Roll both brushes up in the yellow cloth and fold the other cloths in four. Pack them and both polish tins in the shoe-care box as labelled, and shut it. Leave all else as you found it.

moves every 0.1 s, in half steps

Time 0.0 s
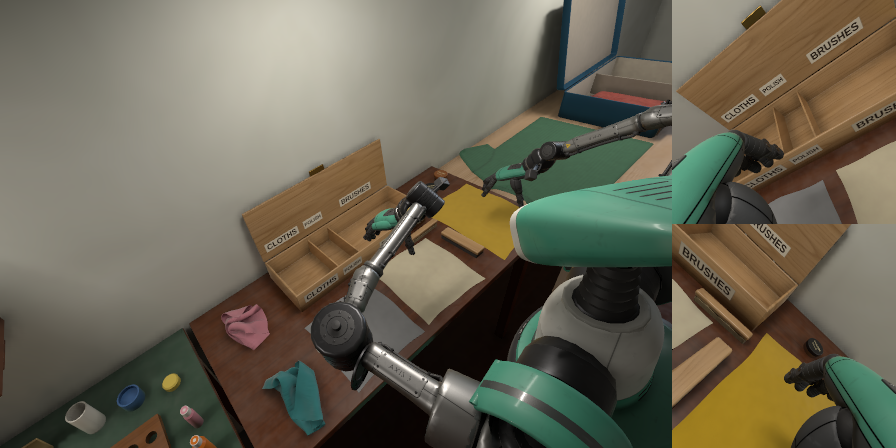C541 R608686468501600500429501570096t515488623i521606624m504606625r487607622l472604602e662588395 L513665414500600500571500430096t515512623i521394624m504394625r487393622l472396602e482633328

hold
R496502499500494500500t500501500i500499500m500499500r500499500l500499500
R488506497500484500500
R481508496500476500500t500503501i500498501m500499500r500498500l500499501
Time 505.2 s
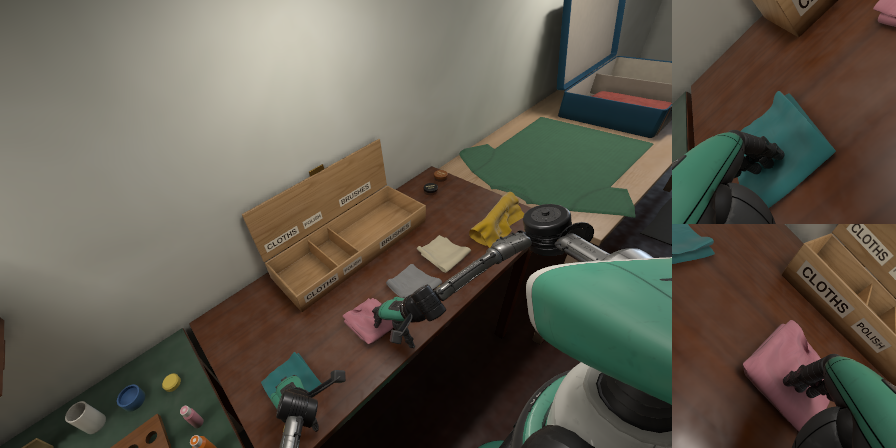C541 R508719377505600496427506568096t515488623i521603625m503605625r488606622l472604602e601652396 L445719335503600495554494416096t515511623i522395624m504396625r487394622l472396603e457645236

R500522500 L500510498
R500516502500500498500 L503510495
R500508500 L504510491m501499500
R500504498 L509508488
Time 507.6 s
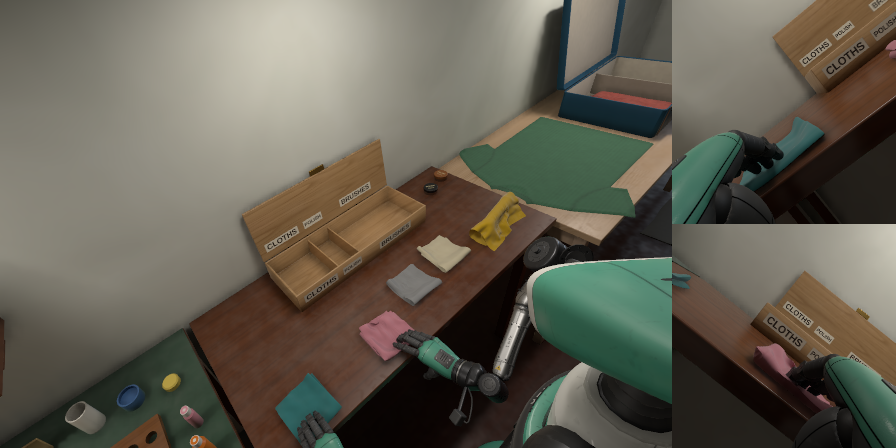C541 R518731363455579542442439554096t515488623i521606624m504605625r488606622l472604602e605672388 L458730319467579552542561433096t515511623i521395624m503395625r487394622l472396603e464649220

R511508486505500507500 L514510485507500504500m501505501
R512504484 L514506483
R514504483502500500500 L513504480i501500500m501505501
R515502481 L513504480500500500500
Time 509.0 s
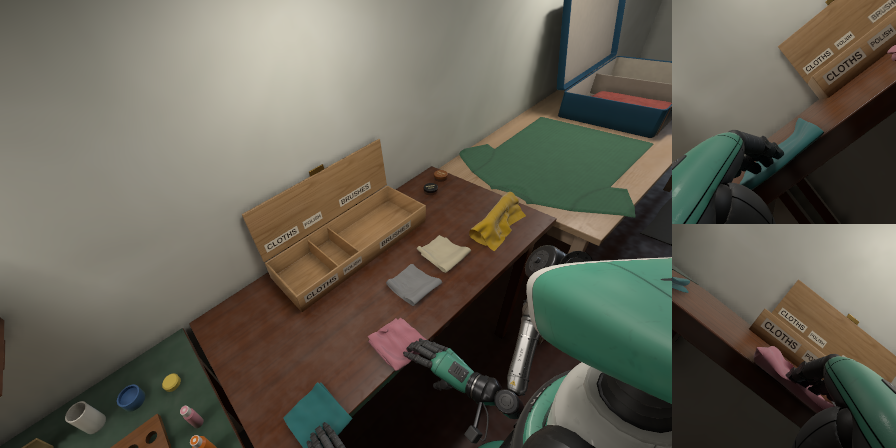C541 R524732357453576544444435552096t515488623i521605624m504605625r488606622l472604602e606677386 L464731313465576554541565436096t515511623i521394624m504394625r487394622l472396603e465649218

Ri499497500
Ri499496501m501497501
Ri500495501
Ri500493502
Ri500492502 Lm500507500
Ri500491502
Ri500490503m500498500
Ri500489503
Ri500488503
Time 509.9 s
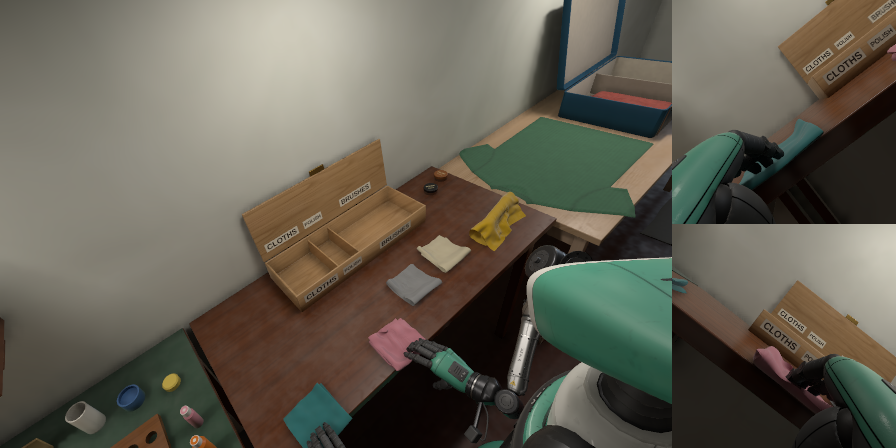C541 R523731357453576545445435552096t515488623i521602625m504604626r488606622l472604602e606677386 L464731313465576554541565436096t515511623i521394624m504395625r487394622l472396603e466649218

Rm500499500
Rm499500500 Lm500505501
hold
Rm500501500
Li499501500
Rm500501500 Lm501505502
Rm500501500
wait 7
Lm500505500
hold
hold
Ri501489502
hold
Li501500500
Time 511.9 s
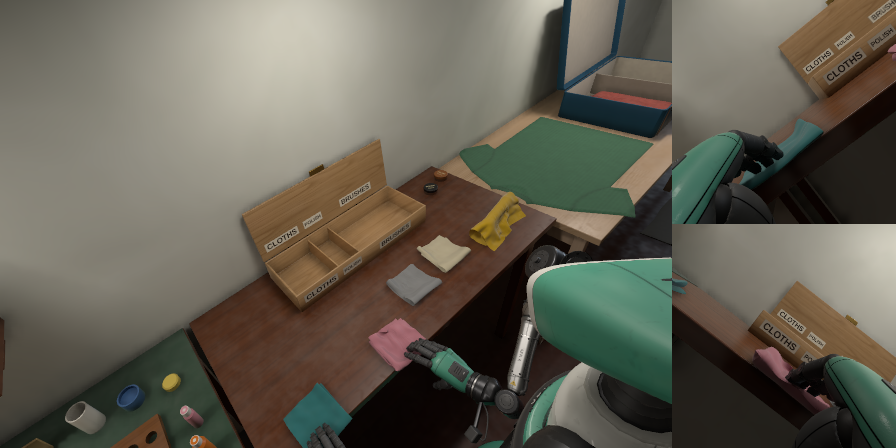C541 R523731357453576545445435552096t515488623i521601625m504605626r488606622l472604602e606677386 L464731313465576554541565436096t515511623i521395624m504395625r487394622l472396603e466649218

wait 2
Li500501500
R500506498498500498500 Li500503501m500504501
Li500505501
Ri500490502 Li500507502
Li500508502
Li499510503m500504501
Li499511503
Li499511503
L500506498498500498500i500511502
Ri499490502 Li500511502m500502501
Lm500501501
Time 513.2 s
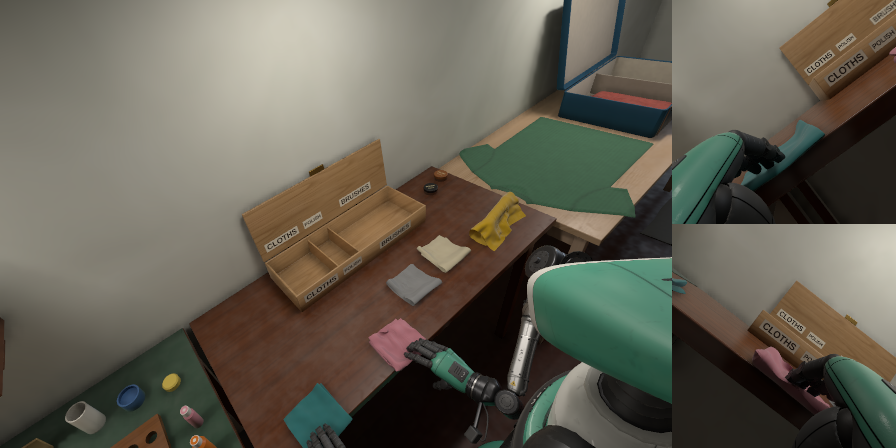C541 R523731357453576545445435552096t515488623i521601625m504605626r488606622l472604602e606677386 L464730313465576555541565436096t515511623i521399625m504397626r487394622l472396603e466649218

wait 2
Lm499500500
Lm500500499
hold
Lm500499499
Ri500489502 Lm500499500
hold
R502506498
R505506495i501490502 L501506496
R508506492e510508494 L501506494
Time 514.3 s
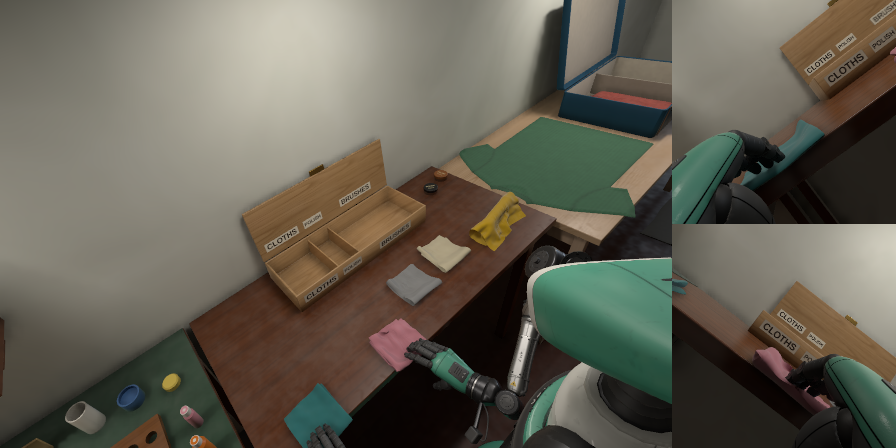C541 R524731356453576545445435552096t515488623i521601625m504605626r488606622l472604602e606677386 L464730313465576555541565436096t515511623i521399625m504395625r487394622l472396603e466649218

R508506492e514512493
R506504493e516512493 L501504494
R500498498e517508496 L500498498
R497490503e515502499 L498490502
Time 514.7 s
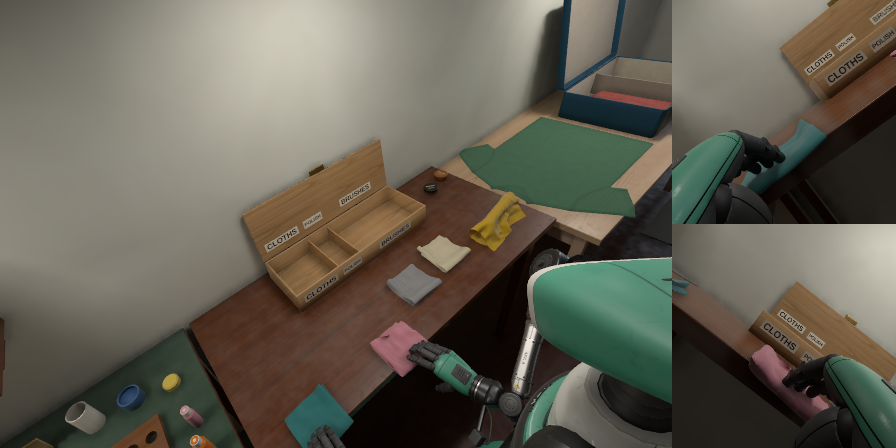C541 R525731355453576545445435552096t515488623i522598626m504605625r488606622l472604602e609679384 L464730312465576555541565436096t515511623i521400626m504395625r487394622l472396603e466649218

R493480511i499492502 L495480505
R491478514i499494501 L494478507i500507502
R488478516i499497501 L492478508i500503501
R486484515i500510498 L491484512i500491499
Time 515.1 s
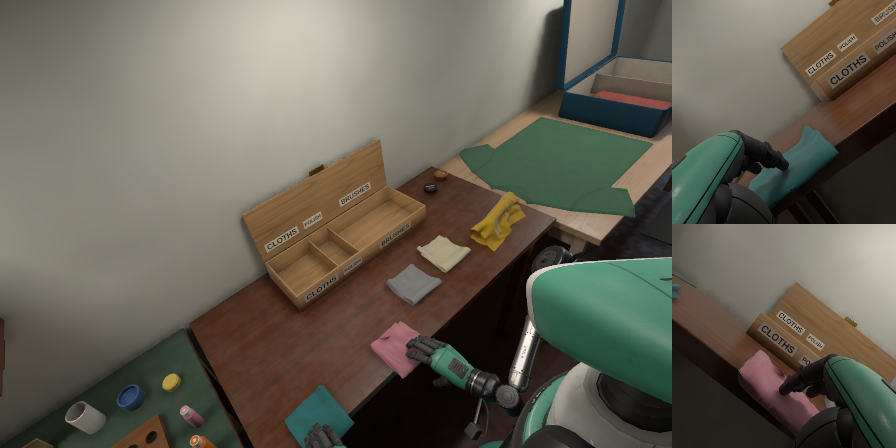C541 R523727358454577544444436553094t515488623i521590628m504605625r488606622l472604602e610678386 L463726314466577554542564435094t515511623i521409628m504395625r487394622l472396603e466646216

R486492517i500514497 L490492516i500487497
R483498519i500513497 L489498522i500488497
R479500522 L489500528
R474500523e488490506 L488500534
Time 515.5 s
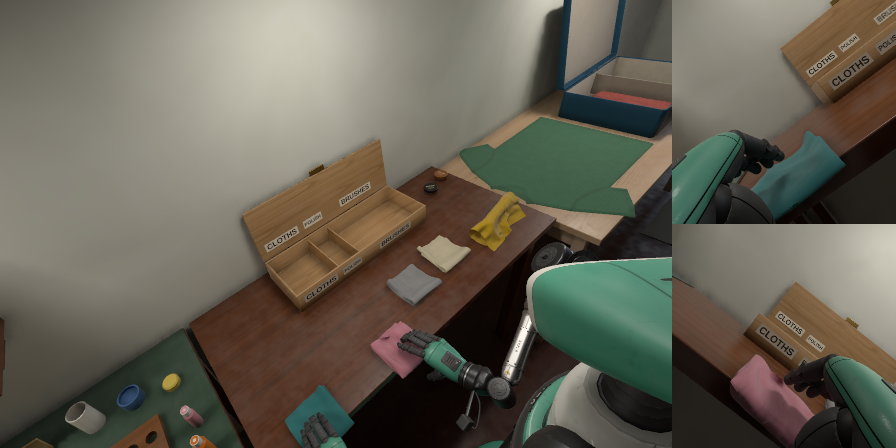C541 R519726361454577544444436553096t515488623i521605625m504605625r488606622l472604602e610676387 L461725318466577554542564435096t515511623i521396625m504395625r487394622l472396603e466647218

R474500525e487488505 L488500536
R474498525t500501501 L490500537
R477498521 L490500533
R480500518i500499501m500499500r500499500l500499500 L491500529t500500501m500501500r500501500
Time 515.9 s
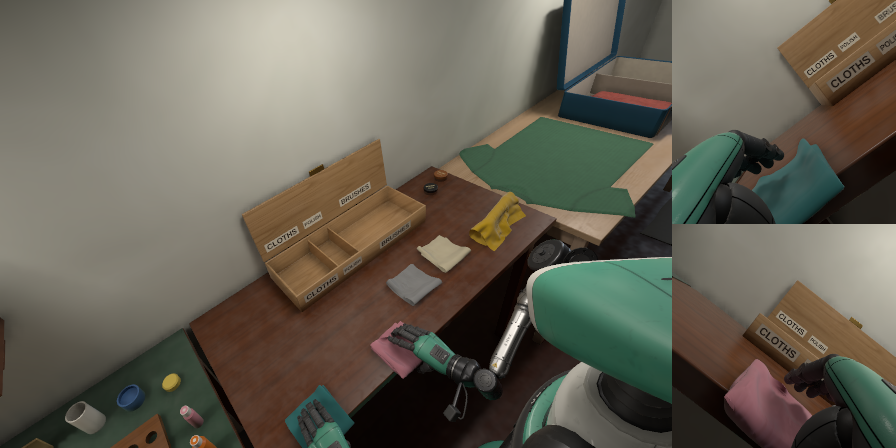C541 R515726366454577544444436553096t515488623i521605624m504605625r488606622l472604602e608674387 L459725324466577554542564436096t515511623i521396625m504395625r487394622l472396603e464650222

R487500511 L493500521
R492500506 L497498512
L499498504
hold
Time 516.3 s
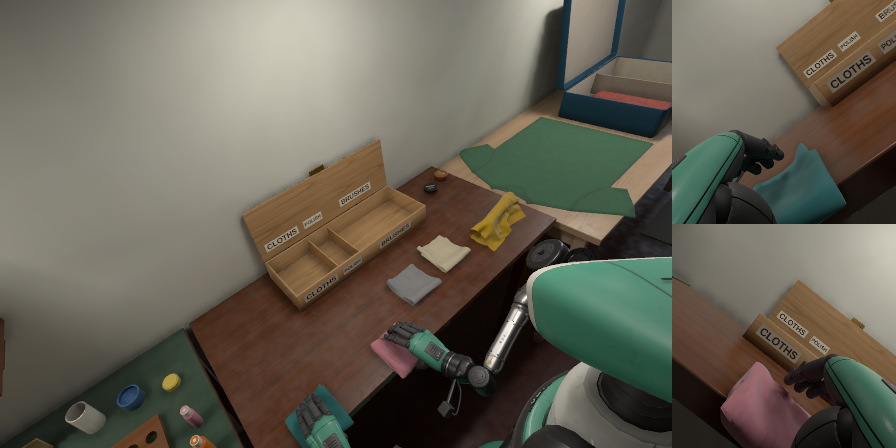C541 R512726368454577544444436553096t515490624i521604625m504604625r488605622l472603603e607674387 L457725328466577554542564435096t515511623i521396625m504396625r487395622l472396603e463651223

Rt500501501i500499501m500499500r500499500l500500501 Lt500498501i500502501m500501500r500501500l500501501
hold
Rt500504501i500497501m500498500l500498502 Lt500496501i500504501m500502500r500502500
R500498498i500499500m500499500r500495500l500496502 L500498498i500501500m500501500r500506500l500504502
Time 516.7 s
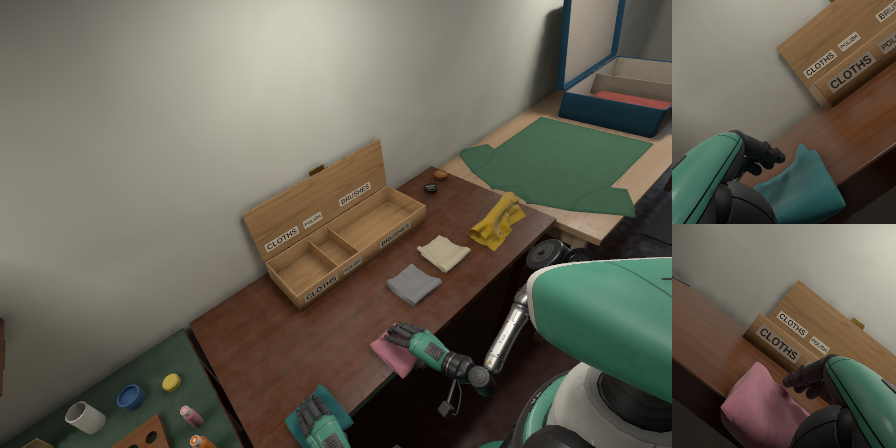C541 R512726368454577544444436553096t515491624i521601626m504603625r488604622l472603603e607674387 L457725328466577554542564436096t515509624i521399626m504397625r487397622l472398603e463651223

R502496498t500509502i500498500m500498500l500496502 Lt500491502i500502501m500503500l500504502
R502496498t500503500i500500499m500496500r500497500l500499501 L503496497t500497500i500498499m500504500r500503500l500501500
R502496498t500502500i501499499m500495500r500496500l500499501 L503496497t500498500i500501499m500505500r500503500l501500500
R502496498i501499498m500495500r500496500 L503496497m500505500r500504500
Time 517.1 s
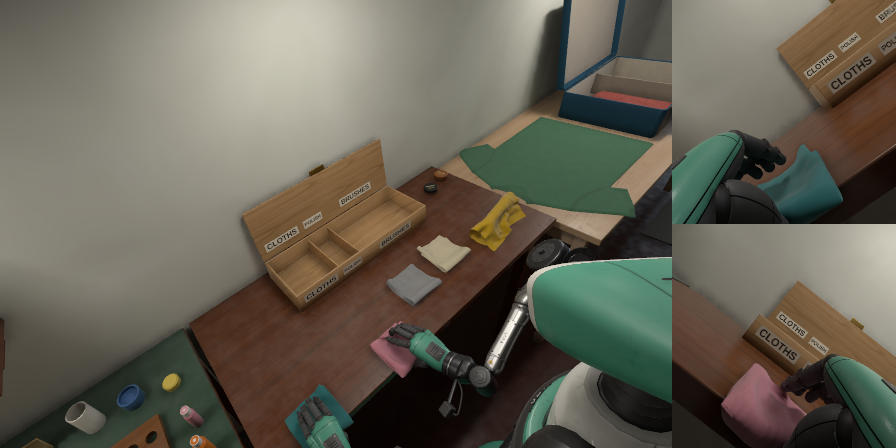C541 R512726367453577544444436553086t515496625i520595627m504599625r488599622l472598606e607674388 L458725328466577554542564436087t514504625i521402626m504401625r487402622l472400604e463651223

R505496497t500503500i501498498m500495500r500496500l500496502 L501496496t500498499i500503499m500505500r500505500l500505503
Rt500506499i500497498m500495500r500496500l500497501 L501496496t500495499i500503499m500505500r500504500l500506503
R505498497t500507499i500500499m500495500r500496500l500497501 L503496497t500498499i500504500m500505500r500505500l500507503
R503496497t500502499i500496500m500495500r500496500l500497501 L503496497t500496500i500506500m500505500r500504500l500503501
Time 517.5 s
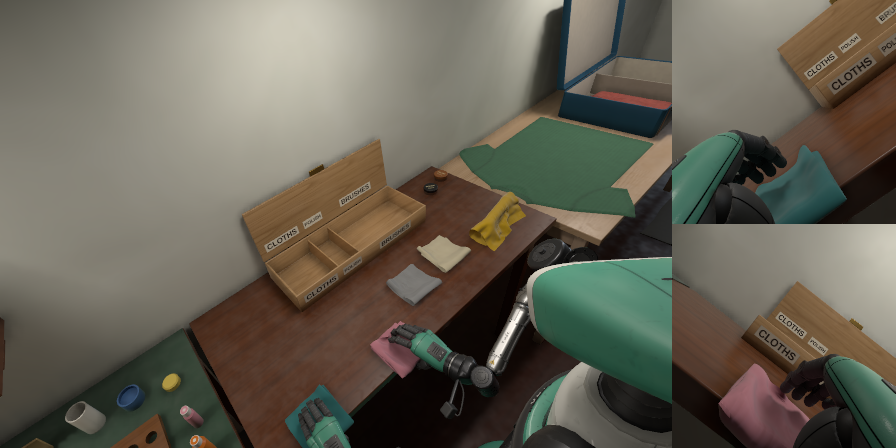C541 R513725367454577544444436553074t515503625i521592625m504593625r488593622l473592608e608674388 L458724327466577554542564436077t515500624i521407625m504408625r487409622l472407608e464650222

R503496497t500504500i500496500m500495500r500496500l500496501 L503496497i500503500m500501500r500505500l500505502
R503496497t500504500i500496500m500495500r500496500l500496501 L503496495t501490501i500505501m500501500r500504500l500504501
R505496497t500505500i500496500m500495500r500496500l500495501 L503496495t501485500i500507501m500503500r500504500l500504501
R505496497t500504500i500496500m500495500r500495500 L503496495t501482500i500509501m500505500l500503500
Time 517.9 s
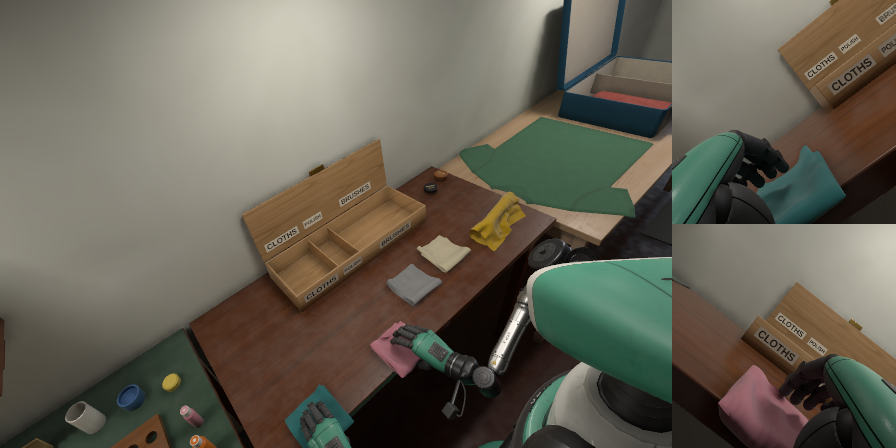C541 R514724366453577544444436553064t515507624i521587626m504587625r488588622l473587609e608674388 L459723326466577554542564435064t515491625i521414626m504411625r487414622l472412609e464650221

R505496497t500504500i500495500m500495500r500495500l500495500 L503496497t500491500i500504500m500503500r500502500l500502500
R505498495t500504500i500496500m500495500r500495500l500496500 L501496496t500496500i500501499m500503500r500504500l500504500
R505498495t500504500i500495500m500495500r500495500l500496500 L500496498t500496499i500501499m500503500r500506500l500505500
R505498495t500504500i500495500m500495500r500495500l500496500 L501496496i500502499m500504500
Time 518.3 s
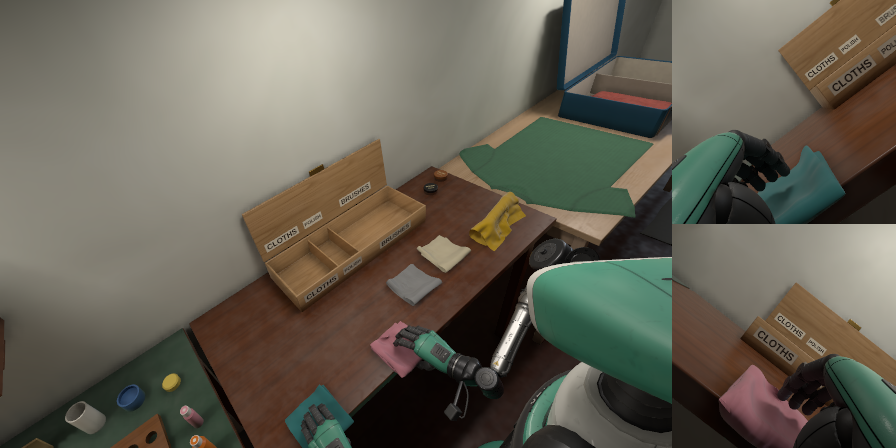C541 R515724365454577544444436553054t515511624i521581626m504580625r488582622l473582609e609674388 L459723325466577554542564435055t516487625i521418625m504415625r487419622l472417609e464649221

R503496497t500504500i500495500m500495500r500495500l500495500 L503496497t500495499i500503500m500504500r500504500l500504500
R503496495t500504500i500495500m500495500r500495500l500496500e497496503 L503496495t500494500i500504500m500504500r500504500l500504500
R505496495t500506500i500495500m500495500r500495500l500495500 L505496495t500495500i500504500m500504500r500504500l500504500
R505496495t500504500i500495500m500495500r500495500l500495500 L503496495t500495500i500504500m500504500r500504500l500504500
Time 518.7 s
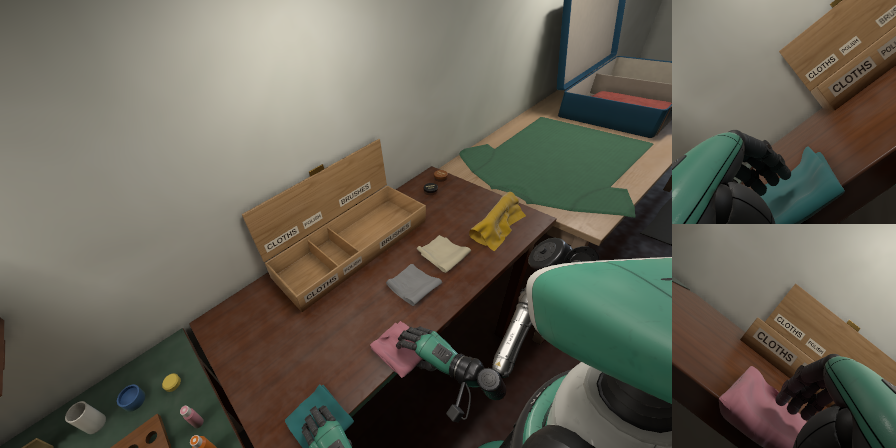C541 R516723364453577544444436553043t515517624i521575626m504574625r488575622l473576609e609674388 L460722324466577554542564436045t516481624i521422625m504420625r487423622l472422609e465648220

R505496497t500506500i500494500m500495500r500495500 L503496495t500495500i500504500m500504500r500504500l500504500
R503496497i500494500m500495500r500495500l500495500 L503498495t500494499i500505499m500504499r500504500l500504500
R503498497t500506500i500494500m500495500r500494500l500495500 L503498495t500493498i500505499m500505499r500504500l500504500
R505498495i500494500m500495500r500495500l500495500 L503498495t500492498i500506499m500505499r500504500l500504500
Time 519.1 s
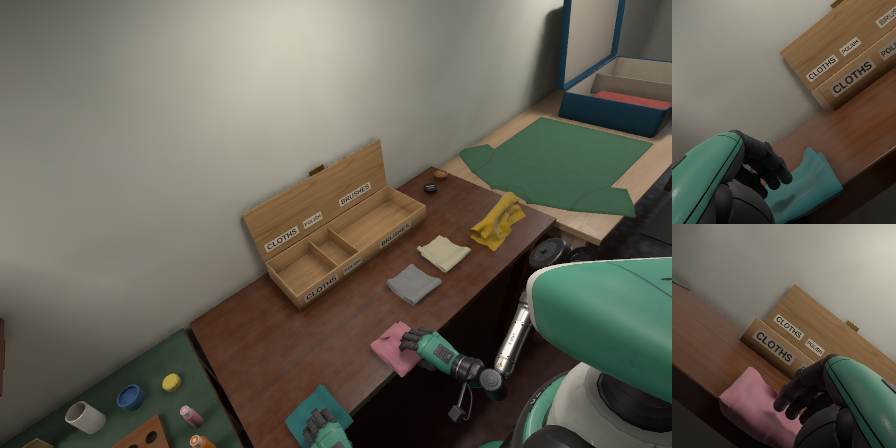C541 R516723364454577544444436553032t515522624i521569626m504569625r488570622l472571609e609674388 L460722323466577554542564436035t516476623i520427625m504424625r487428622l472426609e465648219

R505498495t500506500i500494500m500495500r500494500l500495500 L503496495t499500501i501502501m500503501r500504500l500504500
R505496495i500494500m500495500r500494500l500495500 L503496497t499496502i501506501m500507501r500505500l500505500
Rt500506500i500494500m500495500r500494500l500495500 L503496497t499494502i500509501m500511501r500507500l500507500
R505498497t500505500i500495500m500495500r500494500l500495500 L503498495t500491500i500512500m500512500r500508500
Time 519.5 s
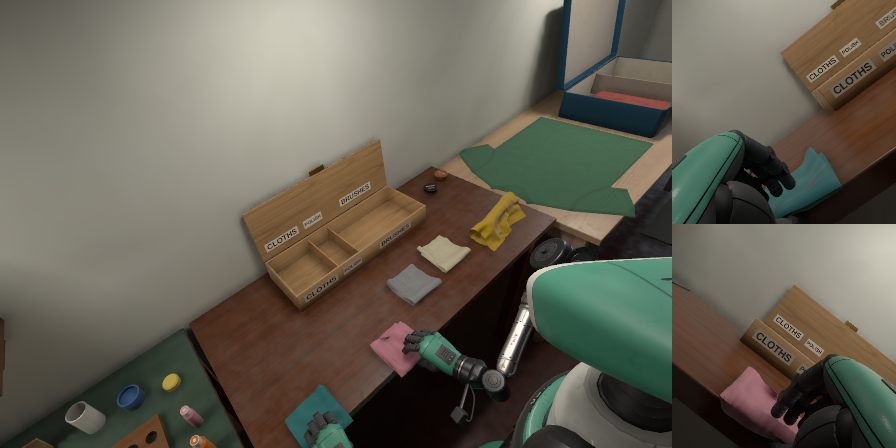C541 R517722363454577544444436553018t515528625i521560626m504562626r488562622l472564609e609674388 L461721322466577554542564436019t515470625i521436626m504434626r487435622l472433609e465647218

R505498497t500505500i500494500m500495500r500494500l500495500 L503498495t500495500i500506500m500506500l500505500
R503496495t500505500i500494500m500495500r500494500l500495500 L503498497t500502500i500506500m500506500r500506500l500505500
R503496497t500505500i500494500m500495500r500494500l500495500 L503498497i500505500m500506500r500505500l500505500
Rt500505500i500493500m500495500r500494500l500494500 Li500506500r500506500l500505500
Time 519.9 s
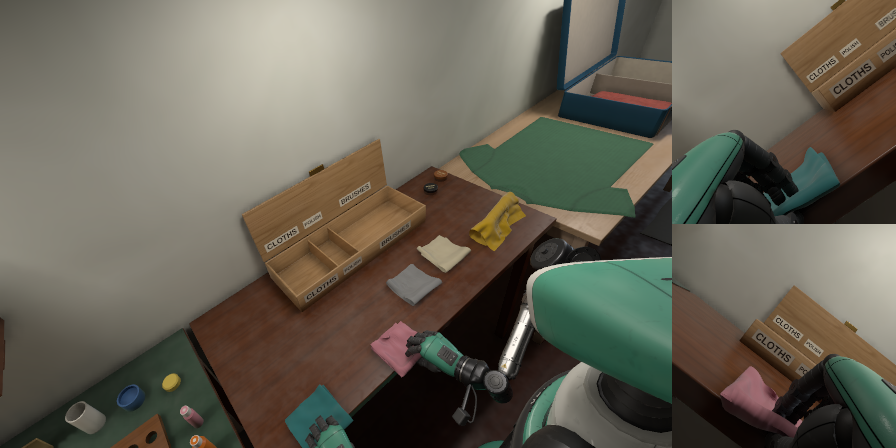C541 R518722362454577544444436553005t515534625i521554626m504556626r488554622l472558609e610674388 L462721321466577554542564436011t515470625i521444626m504443626r487442622l472440609e465646218

Rt500505500i500493499m500494500r500494500l500494500 L500498498i500506500m500506500r500506500l501505500
Rt500506500i500493498m500494500r500494499l500494500 Li500506500m500506500r500506500l501505500
Rt500507499m500494499l501494500 Li500506499m500506500r500506500l500505500
Rt500505499i499497499m500498499 Li500506498m500506499r500506500l500505500
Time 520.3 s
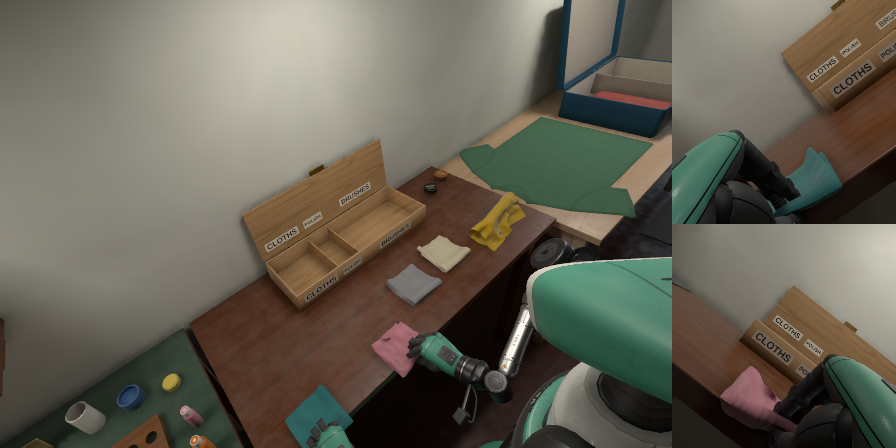C541 R518722362454577544444436553001t515535626i522551626m504551626r488548621l472551610e610674388 L462720321466577554542564436006t515470625i521450626m504449626r487449622l473445609e466646217

Rt501514496i499492497m500496498 Lt501491498i499505498m500502499l500506500
Rt502522492i498487495m500494497r500499500 Lt502482495i499507497m500503498
Rt502526490i498484494m500492496 Lt502475492i499510496m500504497
Lt502477492i499511495
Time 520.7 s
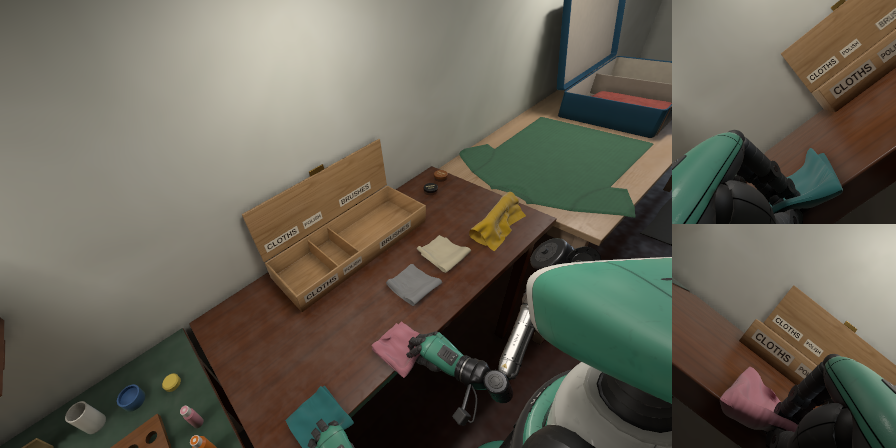C541 R518721362453577544444436553000t515536625i520551626m503552626r488547621l473549609e610674388 L462720321466577554542564436000t515466624i523452625m504451625r487453622l472451609e466646217

Lt502477492i498512495
Lt502476491i496513494m501506497
Lm501507497
hold
Li494510495
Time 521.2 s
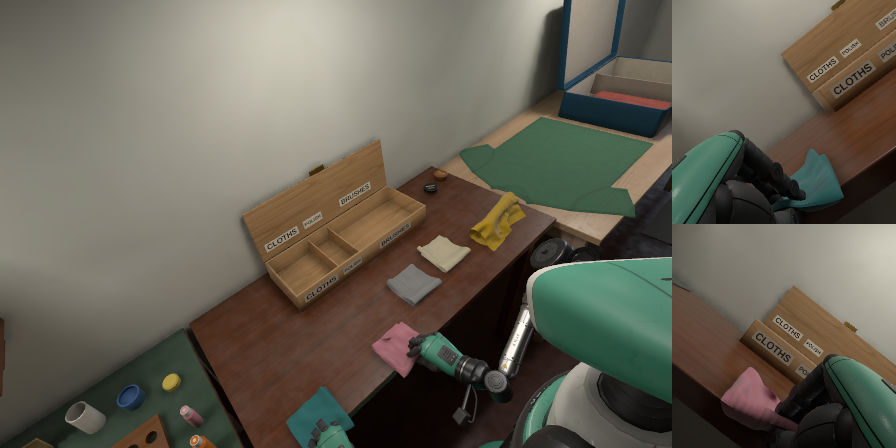C541 R518721362453577544444436553000t514536625i520551626m503552626r488547621l473549609e610674388 L462720321466577554542564436000t515466625i526453625m503450626r487453622l472451609e466646217

hold
hold
R500494500 L500494500i494511495
R500488500 L500488502
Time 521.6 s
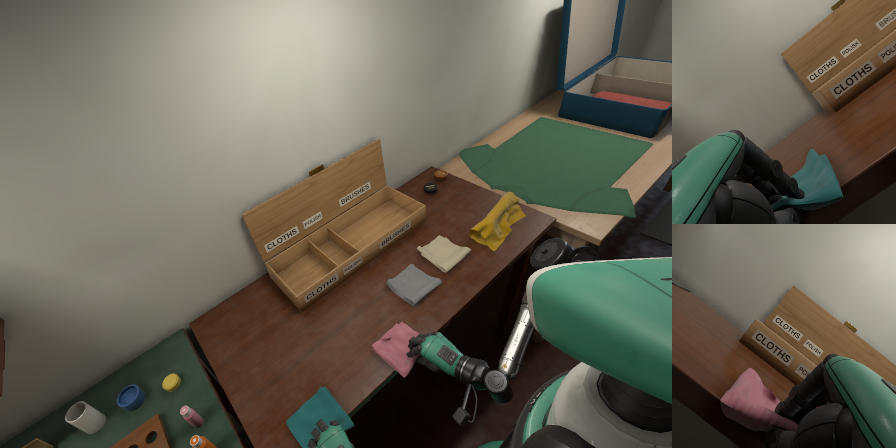C541 R518721362454577544444436553000t514536625i520551626m503552626r488547621l473549609e610674388 L462720321466577554542564436000t515466624i525452625m503450626r487453622l472451609e466646217

R500482502 L500482502
R497478503 L497478503i496513494
R497474503e498486508 L495474503
R497472503e498484510 L497472503
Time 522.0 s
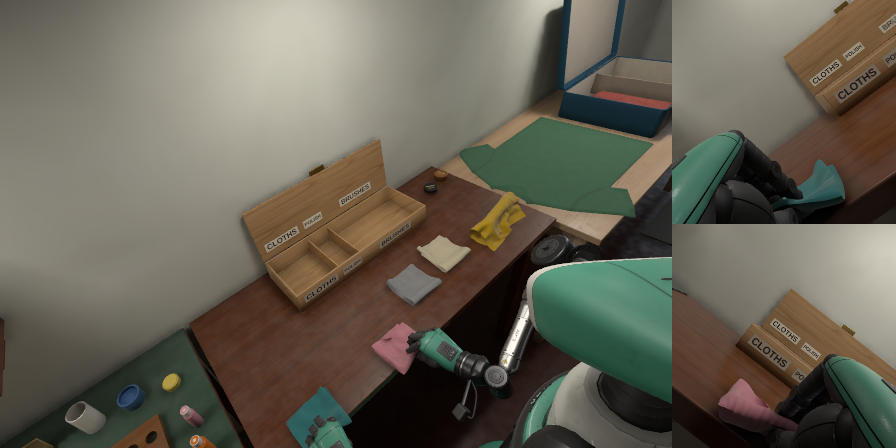C541 R518716363454577544444436553000t514536625i520551626m503551626r488547621l473549609e610672389 L461715322466577554542564436000t514466624i524452625m503451625r487453622l472451609e466644216

R497470505 L497470505
R497470505 L495470505
R495470505 L494468507
R495470505 L496470507
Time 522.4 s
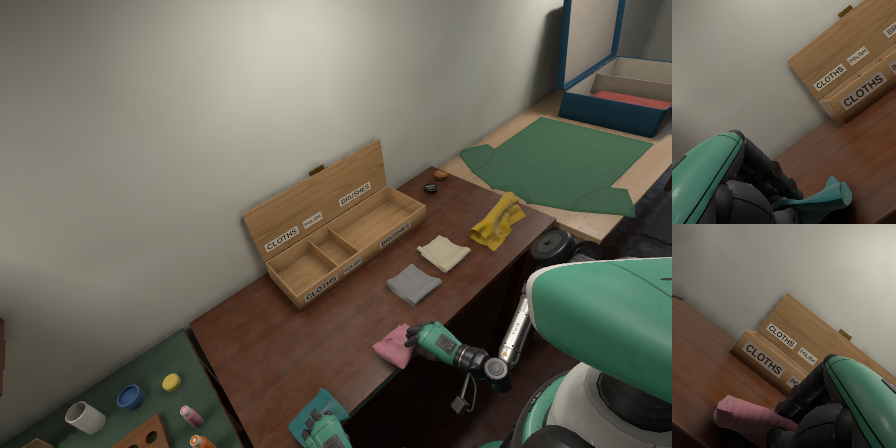C541 R517711364454577544444436553000t514537625i520551626m503551626r488547621l473549609e610670390 L460710323466577554542564436000t515466624i524452625m503451625r487453622l472451609e468641214

R494468509 L494470509
R493468511 L492468508
R491466512e498480510 L491466512
R489464514498500500500e498476510 L491466514498500500500
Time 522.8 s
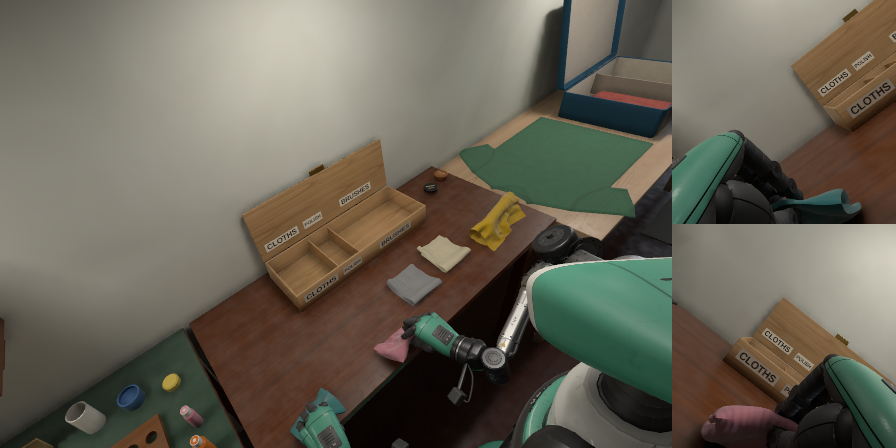C541 R515704366454577544444436553000t514537625i520551626m503551626r488547621l473549609e610667392 L459703325466577554542564435000t515466624i524452625m503451625r487453622l472451609e469639212

R486464517e498476510 L488466518
R485462519498500498500 L485464519498500500500
R485464519 L485464521498500500500
R485462521498500498500 L485464521498500500500
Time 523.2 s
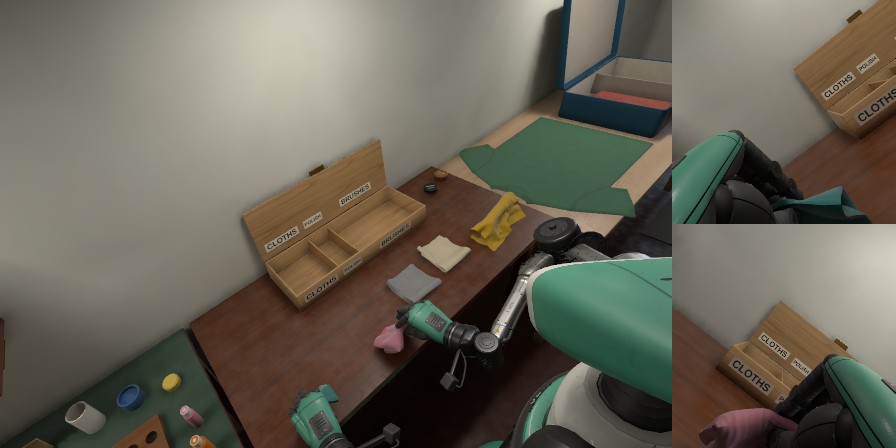C541 R512697370455578543443437553000t514537625i520551626m503551626r488547621l473549609e610662394 L456696329466578553542563434000t515466624i524452625m503451625r487453622l472451609e469637212

R483464523 L485466521498500500500
R482464525498500500500 L484466523498500498500
R479468528498500500500 L482468525498500498500
R479468530e498474508 L481468529498500500500
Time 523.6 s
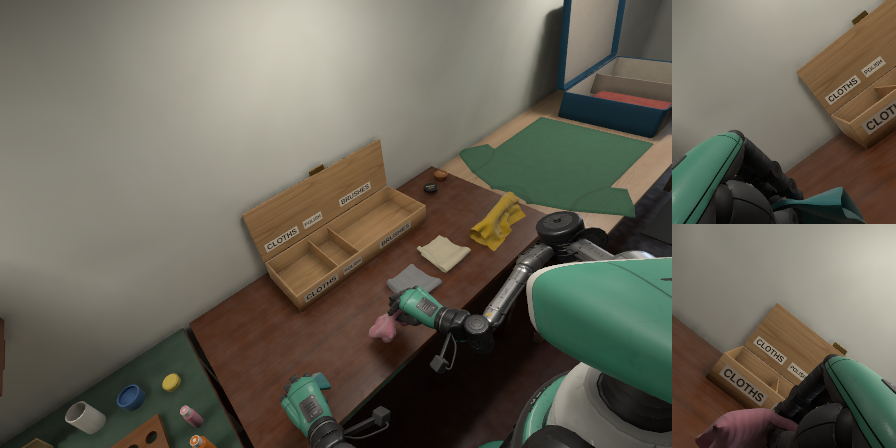C541 R508690375455579542443439554000t514537625i520551626m503551626r488547621l473549609e611658395 L452689334468579552543561434000t515466624i524452625m503451625r487453622l472451609e468637213

R476466533 L481468530498500500500
R473466539498500498500 L480468534
R472468543 L479468536498500500500
R470468542 L479468538
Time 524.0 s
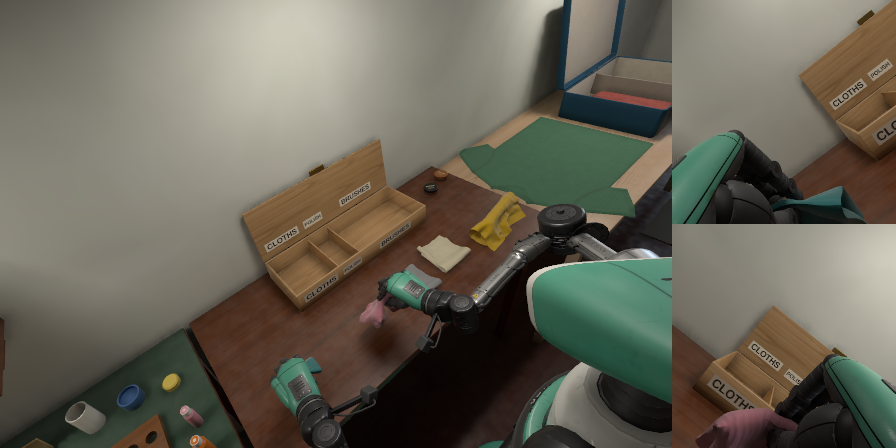C541 R503684382457580541442440555000t514537625i520551626m503551626r488547621l473549609e610654396 L449684340468580551543560433000t515466624i524452625m503451625r487453622l472451609e465639217

R470468542e495476505 L481470539498500500500
R470468542498500500500 L479472538
R472472541 L479472536
R475476537 L482476533498500498500
